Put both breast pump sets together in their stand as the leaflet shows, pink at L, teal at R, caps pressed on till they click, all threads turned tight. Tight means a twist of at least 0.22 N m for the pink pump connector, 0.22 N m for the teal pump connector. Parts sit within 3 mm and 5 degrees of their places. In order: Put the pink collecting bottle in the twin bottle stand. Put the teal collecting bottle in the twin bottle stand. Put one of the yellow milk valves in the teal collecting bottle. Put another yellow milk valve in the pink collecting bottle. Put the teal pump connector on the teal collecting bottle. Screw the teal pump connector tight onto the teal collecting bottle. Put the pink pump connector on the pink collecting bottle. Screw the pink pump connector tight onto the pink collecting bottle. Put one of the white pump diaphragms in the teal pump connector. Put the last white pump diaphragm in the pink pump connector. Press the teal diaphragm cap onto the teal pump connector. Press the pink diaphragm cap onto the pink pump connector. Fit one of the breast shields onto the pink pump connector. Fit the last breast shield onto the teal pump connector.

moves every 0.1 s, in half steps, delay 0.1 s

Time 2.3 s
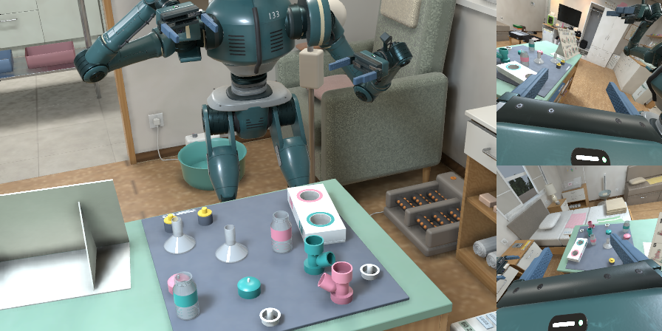C527 R460608662555529422418503443110e372640708 L558652689412507453452491587110e594695772

hold
B502499504
B509496514
B518492529
B527489543
B535486555
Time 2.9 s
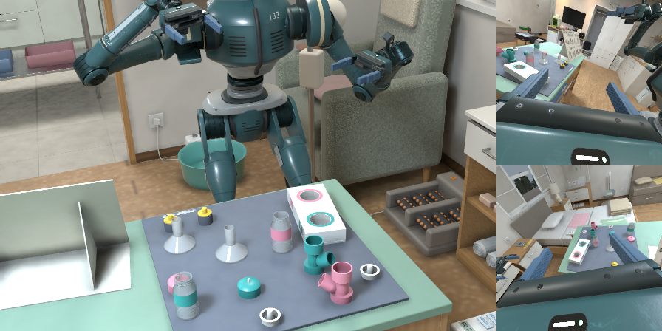C527 R464608657558529424420503440110e374640700 L561652688414507449448491585110e593695772

B541484564
B546483571
B547482574
B547482574
B545483572
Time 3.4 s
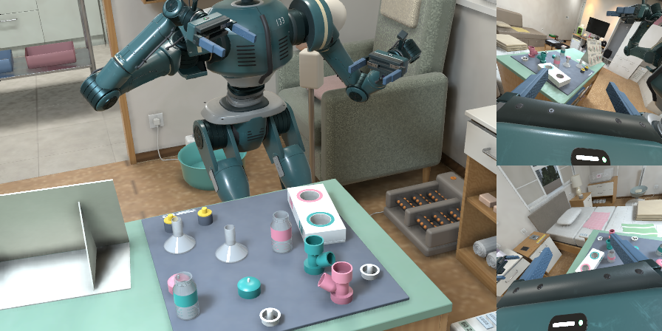C527 R492609627576529442439503421110e391640650 L577652683431507428428491569110e587695773

B542485566
B537486558
B529488546
B521491534
B512495521
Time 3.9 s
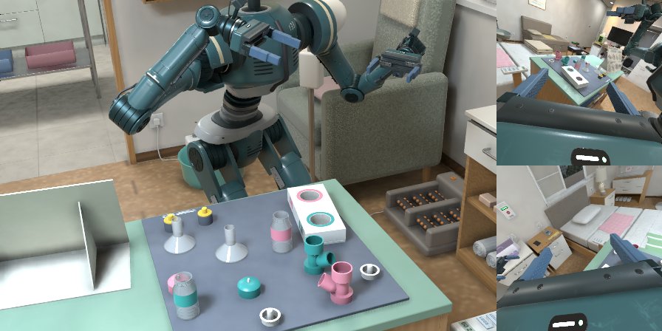C527 R520609609587529460457503410110e419640608 L592652682448507415415491552110e582695772

hold
hold
hold
hold
hold
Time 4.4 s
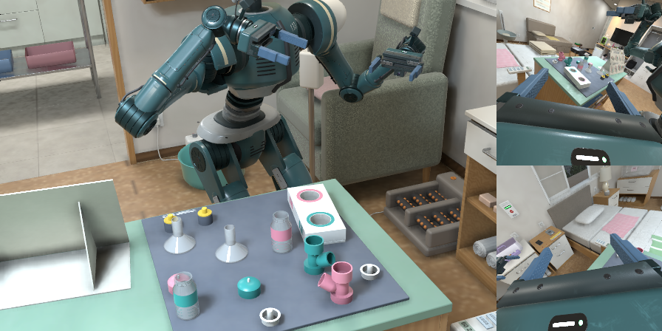C527 R523608609588529462459503409110e424640603 L593652683450507414414491550110e581695773

hold
R497514492502502502464
R494536479505504505500
R488564462511510511500
R484590448518518518500
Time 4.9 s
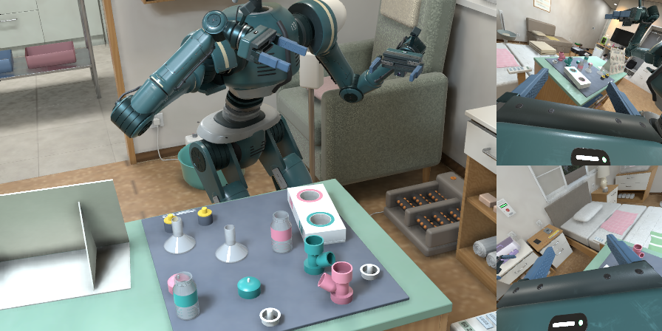C527 R523612606587531461458504409099e420641604 L593652683450507414414491550110e581695773

R481608437525524527500
R478620435530530534500
R474620434534534536500
R472620434538536539500
R471620436539536541500
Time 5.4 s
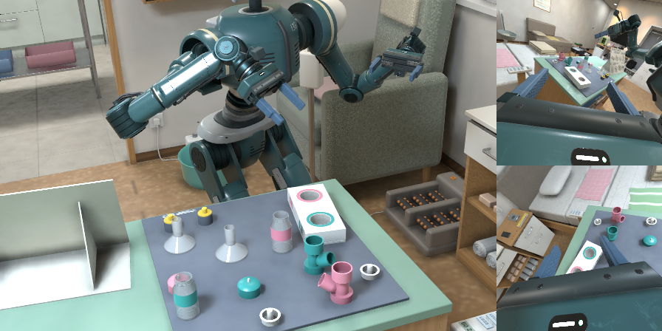C527 R517643589562564454434511426074e417643607 L593652683450507414414491550110e581695772

R471620438537536541500
R473618440534534536500
R475616443532532534500
R476610445527526527500
R482598449520518521500
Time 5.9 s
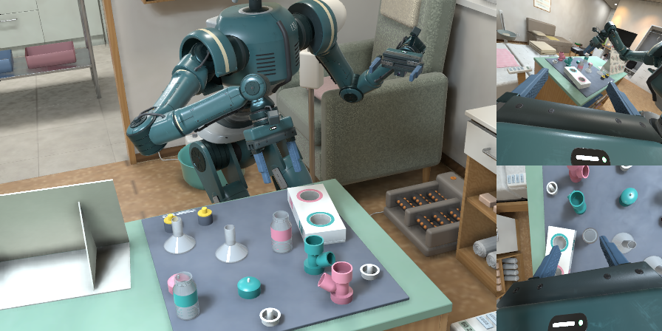C527 R510675572522592467412504452074e429652603 L593652683450507414414491550110e581695773

R488574466511510511500
R496550483
R500524496
R500508500
R500500500
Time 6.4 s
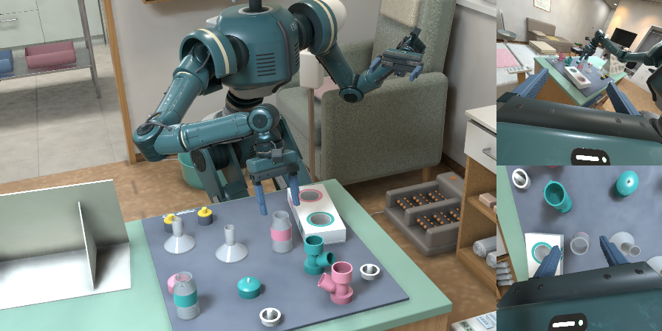C527 R508690566513595472409500458074e432657603 L593652683450507414414491550110e581695773

hold
hold
R500510500500500500489
R502524500
R502544500
R502556500
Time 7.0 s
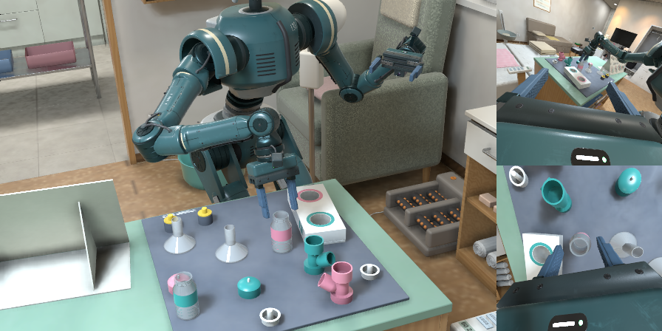C527 R508693566513595472409500458063e431658604 L593652683450507414414491550110e581695772

R500560500
R500552500
R500538500
R500524500
hold
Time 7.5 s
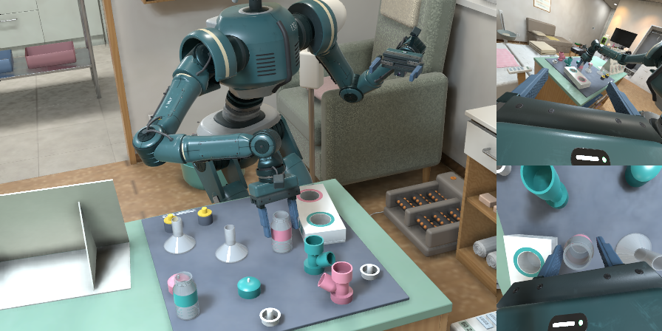C527 R508706566513595472409500458063e430662606 L593652683450507414414491550110e581695772

R500504500
R500500500
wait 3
R500500500500500500475
hold
hold
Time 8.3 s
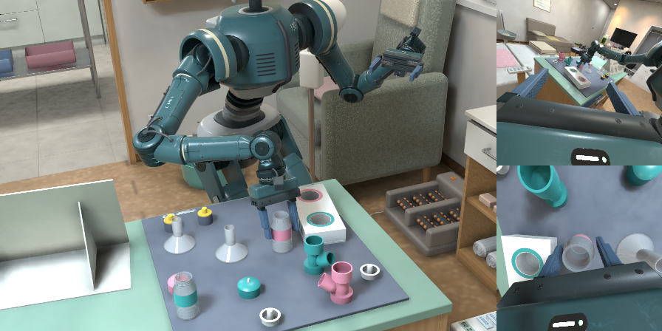C527 R508707566513595472409500458057e430662606 L593652683450507414414491550110e581695772

hold
hold
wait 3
R500484502
R502466504500498500500
R508440521500492500500
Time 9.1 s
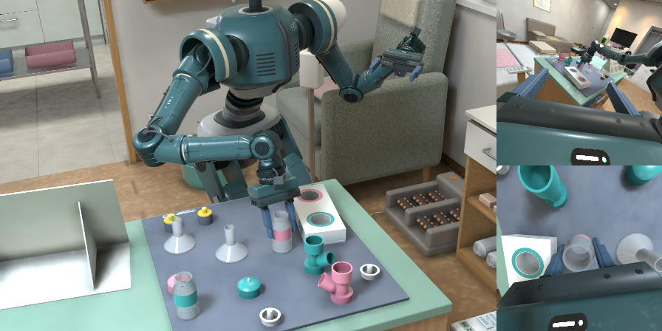C527 R508706567513595472409500458048e430662606 L593652683450507414414491550110e581695772

R515424544500482500500
R525438578500472500500
R532464603500466502500
R536484617500464502500
R538492619500464500500
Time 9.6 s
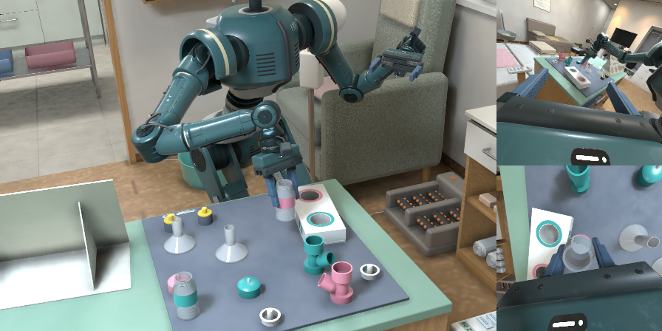C527 R513692582518595474419500442048e431659604 L593652683450507414414491550110e581695772

R537496613502470500500
R534500603502478500500
R522512569502488500500
R510522531
R503518510
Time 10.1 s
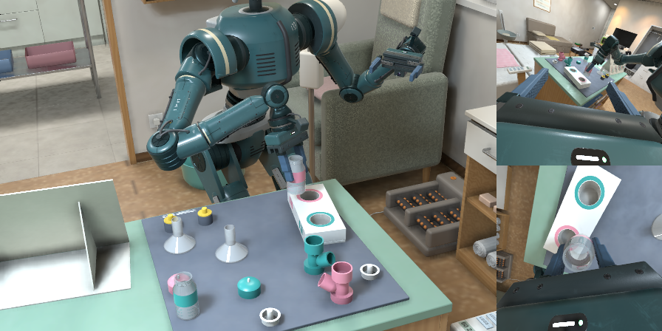C527 R521691609523595479434500425048e440664604 L593652683450507414414491550110e581695772

R502508502
hold
hold
R500500500
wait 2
R512502501
R526502503
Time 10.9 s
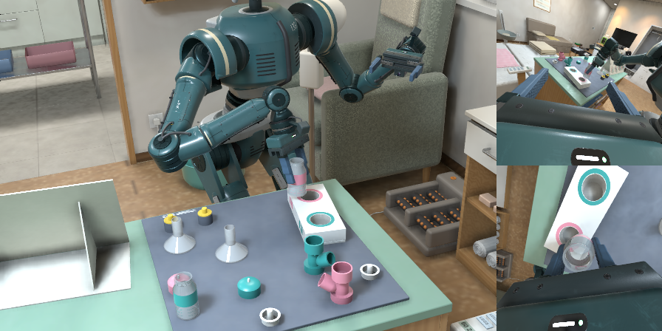C527 R522693610523595480434500425048e440666604 L593652683450507414414491550110e581695773

R537504507
R539504507
R528508503500500498500
R512510501
R502512500
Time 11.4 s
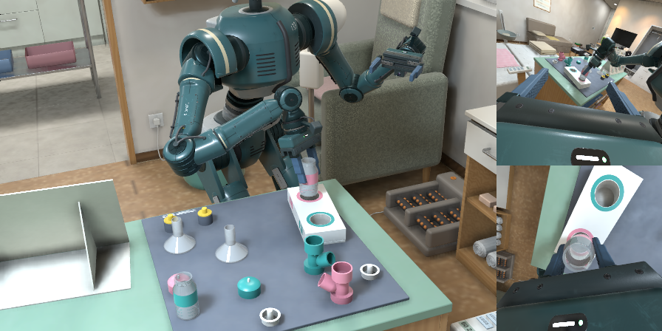C527 R529694611523595480434500425048e449669604 L593652683450507414414491550110e581695773

R498512500
R498514500
R500512500
R500508500
hold
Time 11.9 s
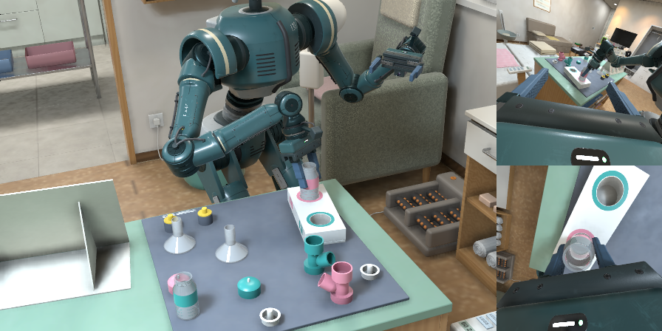C527 R530698611524595480434501425048e448670605 L593652683450507414414491550110e581695773

hold
hold
R500508500
R500518500
R500526500
R502526500
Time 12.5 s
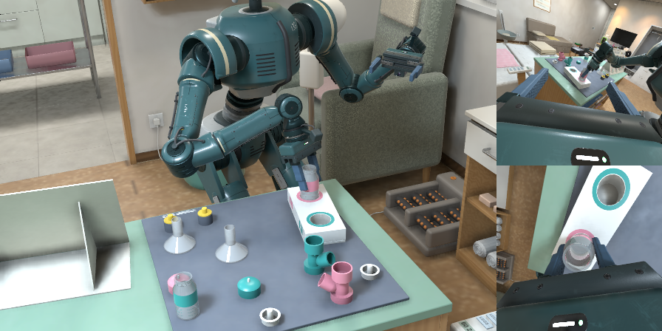C527 R530700611524595480434501425048e447671605 L593652683450507414414491550110e581695772

R500520500
R500514500500500500517
R500508500
hold
hold
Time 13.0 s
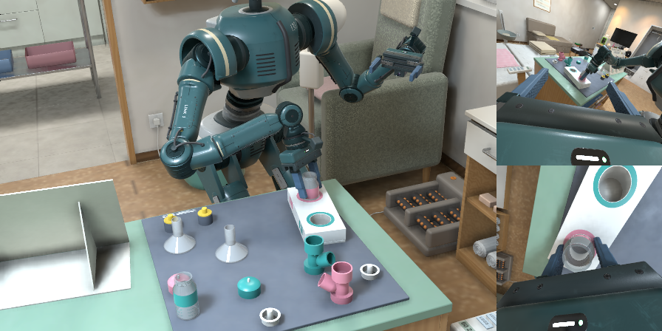C527 R530705611524595480434501425058e446672606 L593652683450507414414491550110e581695772

R500500500
hold
hold
R500482500
R500458500500502500509
R500424498500504500500
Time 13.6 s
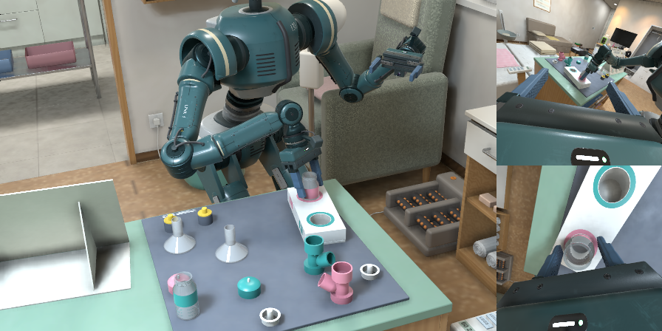C527 R530704611524595480434501425065e446672606 L593652683450507414414491550110e581695772

R495398493500508500500e521436462
R479390473500512500500e494396453
R460398449498516500500e460384463
R443430425500518500500e431414488
R429460405500522500500e412448510
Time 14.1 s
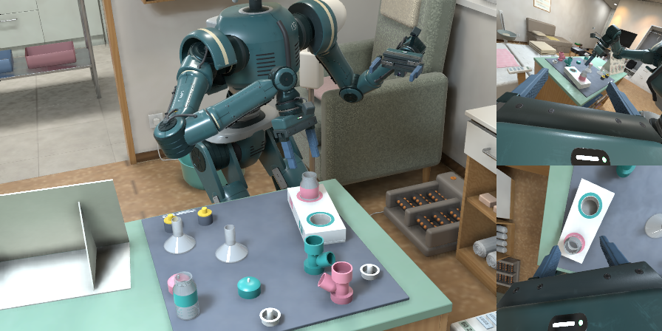C527 R524677604522595477427500432074e446653597 L593652683450507414414491550110e580695773

R422484396498524500500e413464522
R420496394496524500500
R418500393498526500500
R418500395498528500500
R420498394496528500500
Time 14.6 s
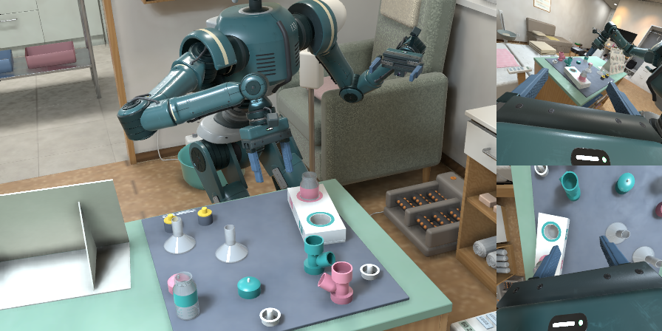C527 R506674578517595472415500448074e424642602 L593652683450507414414491550110e581695773

R420498394496528500500
R420498396496528498500
R418500395496530498500
R422500396496528500500
R422500396498526500500
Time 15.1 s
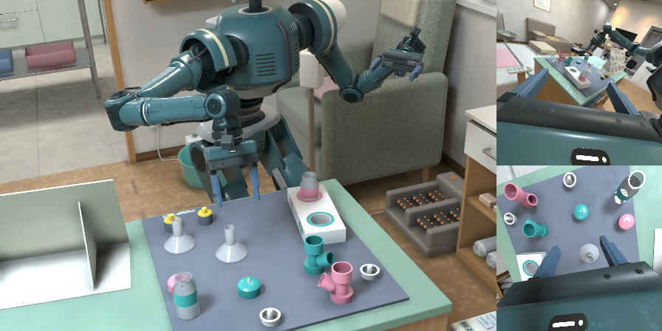C527 R482674547509593466403500474074e416638607 L593652683450507414414491550110e581695772

R422500396498524500500
R422500396496524500500
R424502396496522500500
R429510401498518500500
R448546427498514500500
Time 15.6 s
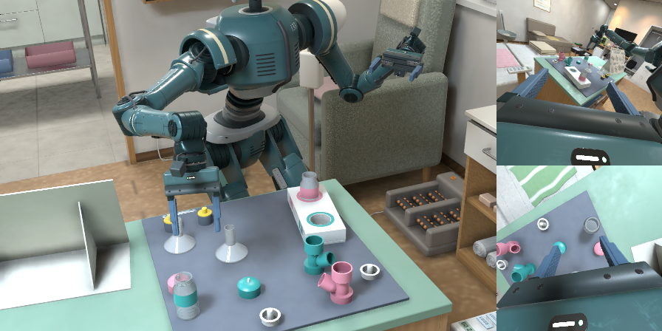C527 R463674522502593463400500494074e422640603 L593652683450507414414491550110e581695773

R471580458498512502500
R490578483498508502500
R501554494
R504526500
R502510502
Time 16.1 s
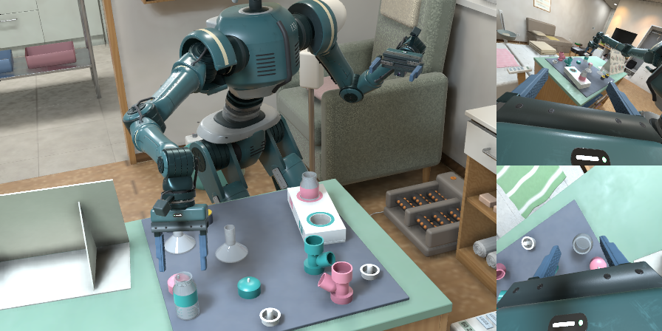C527 R455689511499593462400500503074e428644601 L593652683450507414414491550110e581695773

hold
hold
hold
R498510498
R495522495500500500489
R495542495
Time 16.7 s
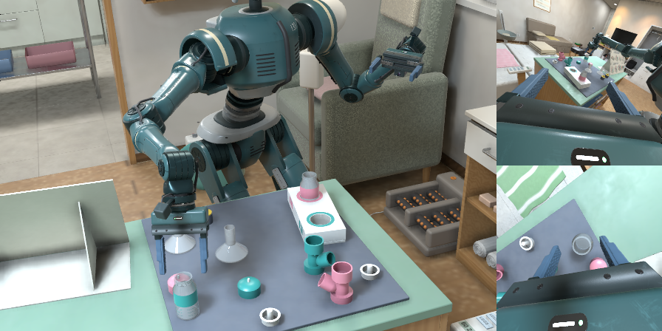C527 R455692511499592462400500503074e428645601 L593652683450507414414491550110e581695772

R496556498
R498558498
R500550498
R500536500
R500524500
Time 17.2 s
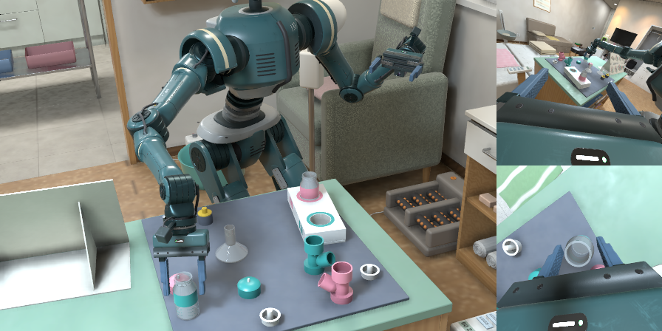C527 R455705510499593462400500503063e429649601 L593652683450507414414491550110e581695772

hold
R500504500
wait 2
R500498500500500500475
hold
R500500500
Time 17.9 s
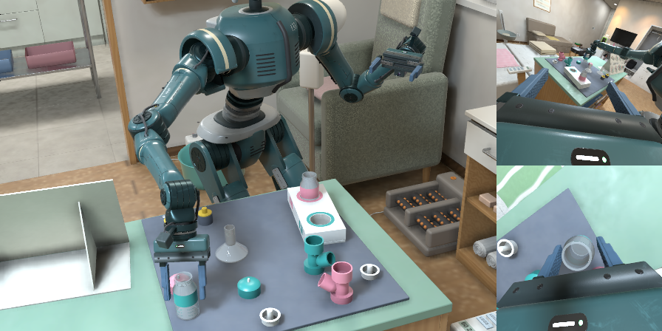C527 R454707510499593462400500503062e430650602 L593652683450507414414491550110e581695772

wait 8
R498502500
hold
hold
R505486507
R514470516500498500500
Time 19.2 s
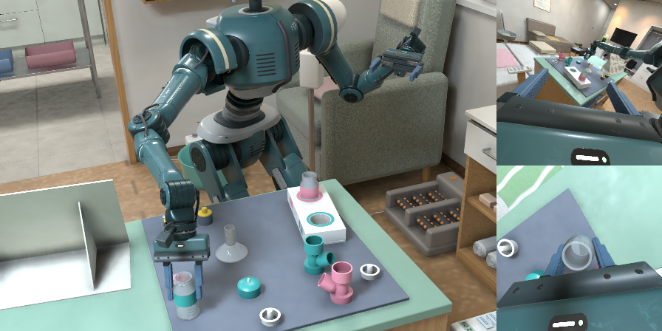C527 R454707510499593462400500503049e430650602 L593652683450507414414491550110e581695773

R541460541498492500500
R570462567500486500500
R589466583500478500500
R594470590500474500500
R596478592502470500500
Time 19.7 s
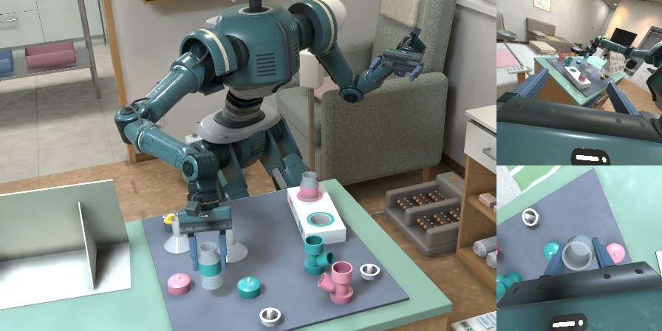C527 R468698523503592461400500493049e421646605 L593652683450507414414491550110e581695772

R599484595502468500500
R599488595502466500500
R597490594500464500500
R601490595500464500500
R599490595502466500500
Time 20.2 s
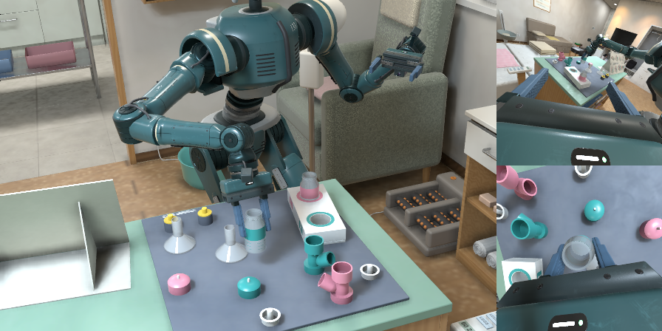C527 R495694551514592464408499461049e420646606 L593652683450507414414491550110e581695772

R597490594502468500500
R596490592500472500500
R594492592500478500500
R583494581500484500500
R560510558502490498500
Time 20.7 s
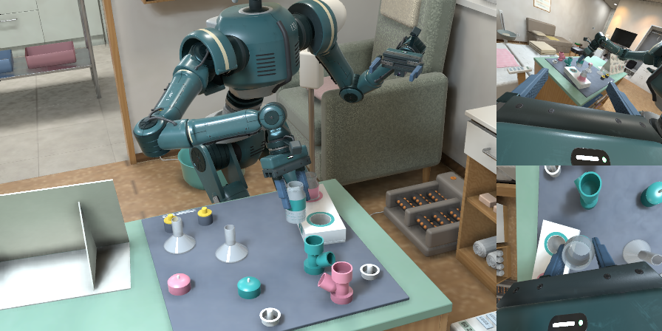C527 R521691576522592469420499440049e433653601 L593652683450507414414491550110e581695772

R531520530e523510497
R509520509500498500500
hold
R500502500
hold
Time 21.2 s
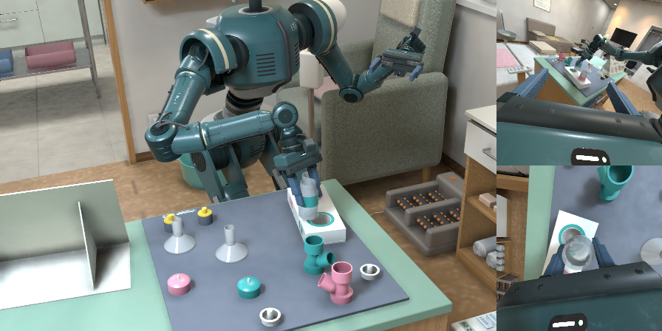C527 R527694582524592470423499437049e439656600 L593652683450507414414491550110e581695773

hold
R510500499
R523502497502500500500
R533502496
R535504496502502498500
R525506497
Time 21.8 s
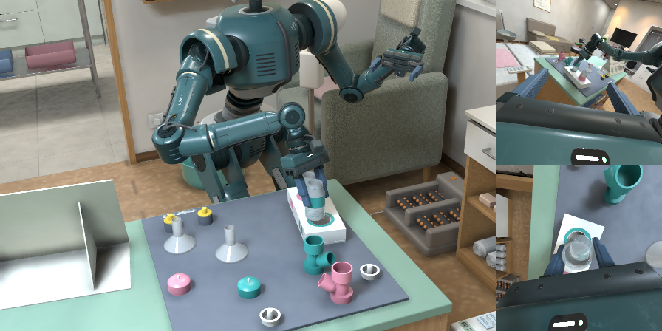C527 R532695582524593471423500437049e444657599 L593652683450507414414491550110e581695772

R510510497
R502510500
R500512500
R500512500
R500512500
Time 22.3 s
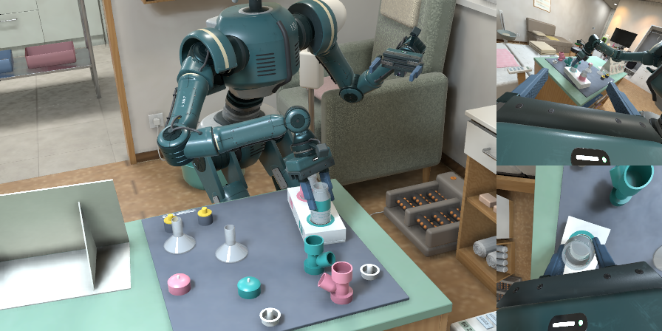C527 R534697581524593471422501437049e447659599 L593652683450507414414491550110e581695772

hold
R500502500
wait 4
R500498500
hold
hold
hold
R500510500
R500520500
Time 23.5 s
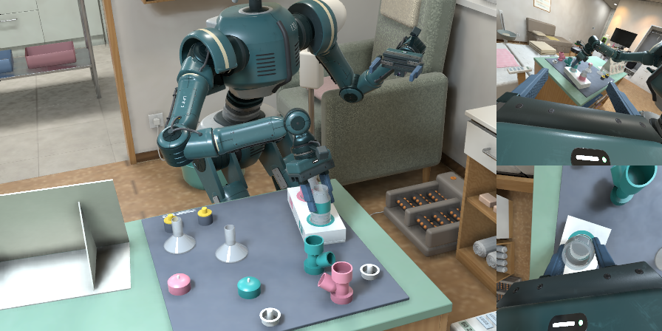C527 R534698581524593471422501437049e447660600 L593652683450507414414491550110e581695772

R500526500
R500524500
R500520500
R502516500500500500517
hold
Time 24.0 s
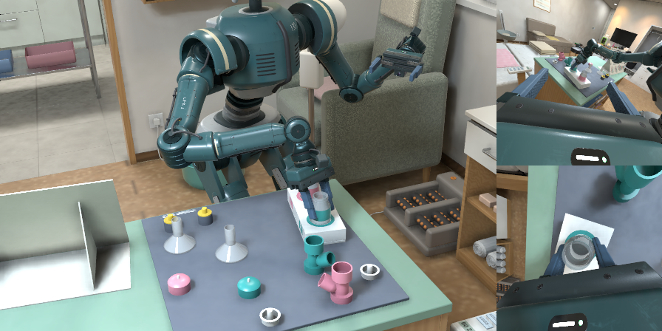C527 R534704581524593471422501437049e446661601 L593652683450507414414491550110e581695772

hold
hold
hold
hold
R498482500
R498456500500500500471
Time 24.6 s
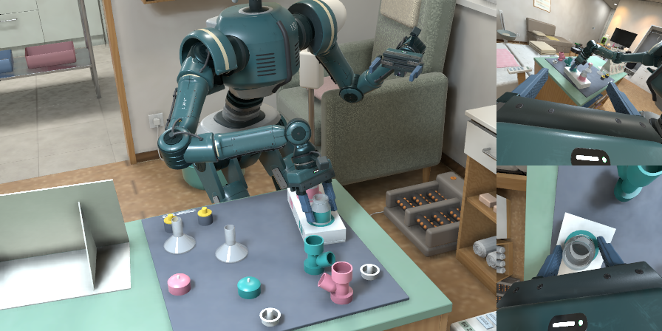C527 R534705581524593471422501437066e446662601 L593652683450507414414491550110e581695772

R500418500500504500500
R496390502502510500500
R479376504502516500500
R455384507502520500500
R420410511502524502500
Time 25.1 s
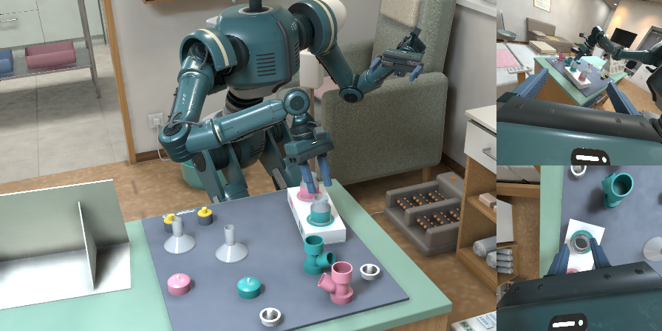C527 R532683581522593470418501443036e448655597 L593652683450507414414491550110e581695772

R389440515502526502500e410446509
R369472518502530502500e376444527
R363492520504532500500e369444547
R360504521504534502500
R360504521504534502500
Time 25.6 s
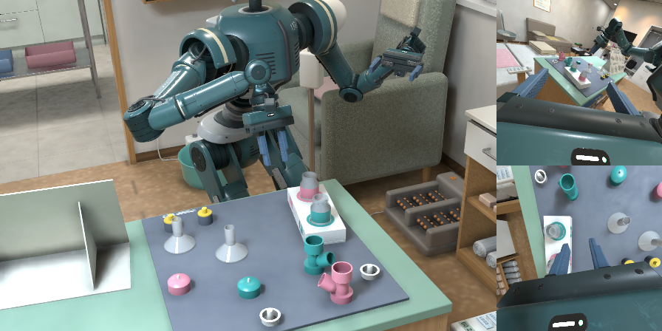C527 R504669585514593467406502465037e425641602 L593652683450507414414491550110e580695772

R360502523504536502500
R364500524504534502500
R364500522504534502500
R364502522504532500500
R367510520502532500500e456438648
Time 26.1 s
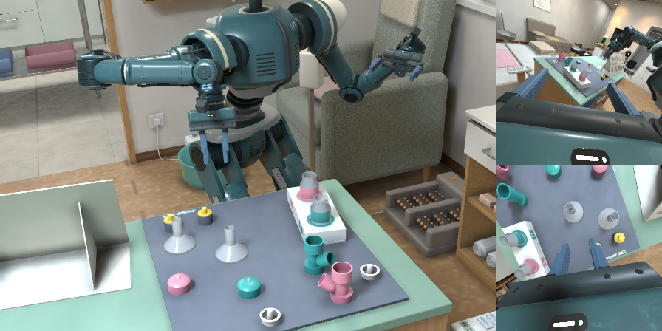C527 R471669590503594467400501493037e394615632 L593652683450507414414491550110e580695772

R373526519502530500500e472462630
R402564514504526502500e487480575
R435600508502524502500e500492516
R469620502502520502500e502510466
R490618501502516502500
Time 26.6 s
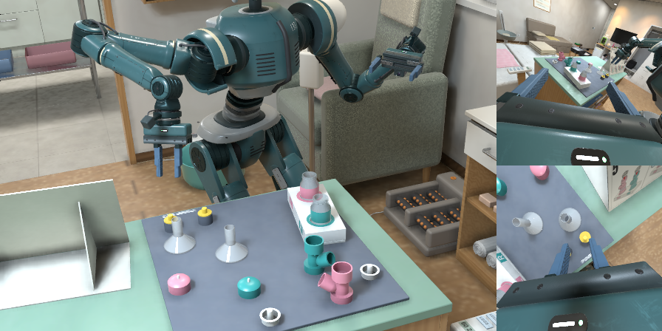C527 R439682595494595470402501522037e388605657 L593652683450507414414491550110e581695773

R500592500
R502558500
R500528500
hold
R500500500
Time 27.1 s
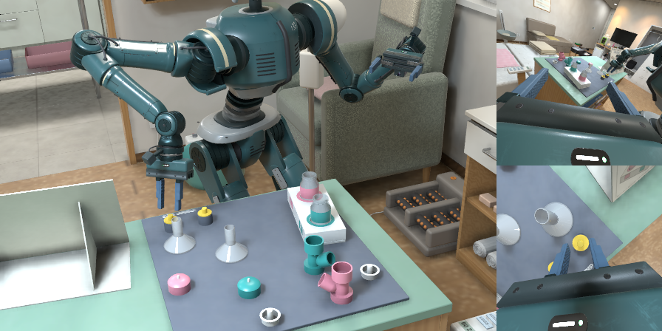C527 R437703595491596472404500529037e389610646 L593652683450507414414491550110e581695773

hold
hold
R502514500500502500491
R502526500
R500530500
R500524502498500500500
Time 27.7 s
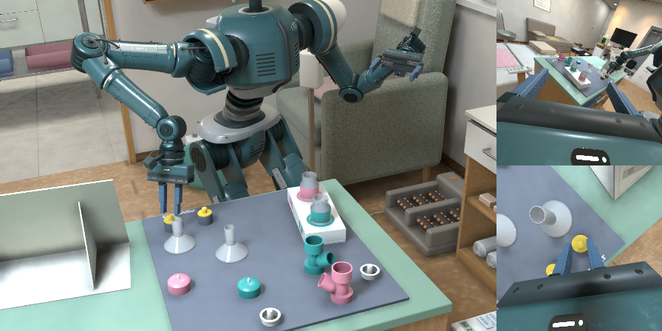C527 R438706595491596472404500529028e390611644 L593652683450507414414491550110e581695773

R500514502
hold
R500500500
hold
R500500500500500500473
hold
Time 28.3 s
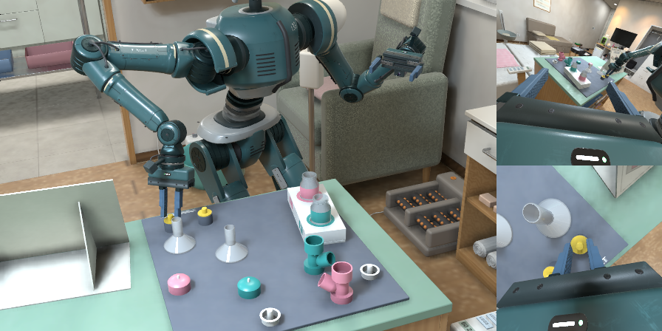C527 R437709595491595471404500529028e390612642 L593652683450507414414491550110e581695772

hold
hold
hold
hold
R502484500
R510466499500498500500
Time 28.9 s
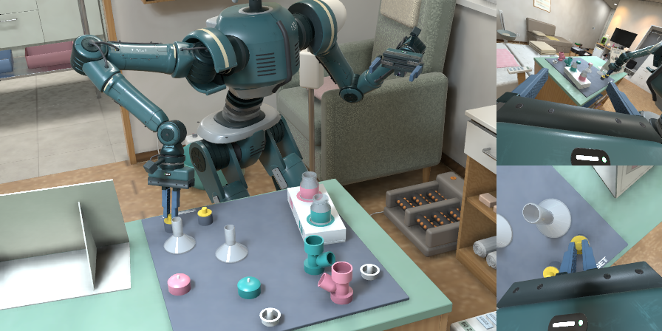C527 R437709595491595471404500529012e390612642 L593652683450507414414491550110e581695772

R539452495500492500500
R572446489500486500500
R601452484502476500500
R613462481502466500500
R621468482500460500500
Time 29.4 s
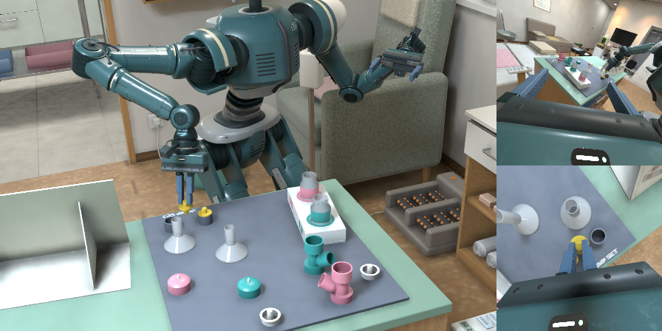C527 R451697593494595471402500519012e391615638 L593652683450507414414491550110e581695773

R623468483498456498500
R625468481500452498500
R623468481500450500500
R623468483500450500500
R623466483500450498500
